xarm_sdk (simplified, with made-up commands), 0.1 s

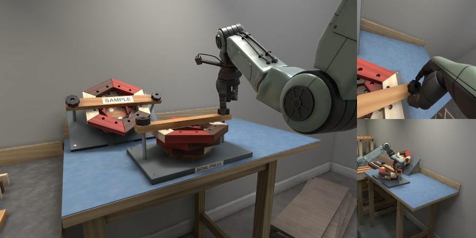R 642 210 154, 0 -1 -100, 99 -10 0, 32, tips 20 21 148, 20 92 150, 7 53 89, -14 49 79. Base. Camera -120 251 281, 96 17 -22, 17 -99 -1
arm.set_servo_cartesian([642.4, 209.8, 154.0, -179.8, 0.5, 84.1])
arm.set_gripper_position(238)
arm.move_thumb(19.7, 20.9, 148.3)
arm.move_index(19.8, 91.8, 150.0)
arm.move_middle(7.5, 52.6, 89.0)
arm.move_ring(-13.7, 48.6, 79.4)
base.move(0.0, 0.0, 0.0)

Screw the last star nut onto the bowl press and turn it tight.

arm.set_servo_cartesian([643.5, 209.4, 154.9, -180.1, 0.1, 102.6])
arm.move_thumb(19.9, 20.9, 148.2)
arm.move_index(19.9, 92.1, 150.1)
arm.move_middle(7.4, 52.8, 89.3)
arm.move_ring(-13.7, 48.9, 79.6)
base.move(-0.2, 0.0, 0.0)
